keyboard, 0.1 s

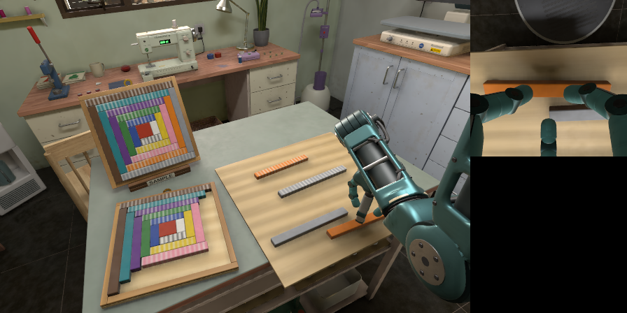R 291 510 423, 0 100 0, -99 0 16, 40, tips 0 -28 153, 24 14 152, -24 14 152. Base. Camera 583, -4 60 80, 100 7 0

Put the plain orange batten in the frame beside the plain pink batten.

> f11 e1
